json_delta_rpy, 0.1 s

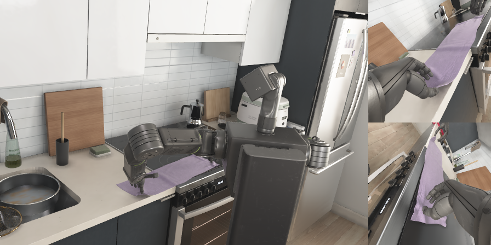R 543 95 948, 22 14 -97, -47 88 3, 18, tips 13 28 103, 17 59 104, 4 57 104, -11 56 102, -23 58 92. L 186 437 951, 23 -18 -96, -95 -23 -19, 29, tips 13 -19 105, 18 -60 105, 3 -60 105, -10 -60 102, -23 -62 92. Camera -1170 345 1739, 94 -4 -33, 0 -99 11

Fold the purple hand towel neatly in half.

{"right": {"position": {"x": -0.8, "y": 1.0, "z": 4.0}, "grip": 0.34}, "left": {"position": {"x": 1.6, "y": 0.5, "z": 3.8}, "rotation": {"roll": 0.6, "pitch": 0.8, "yaw": -1.4}, "grip": 0.36}}
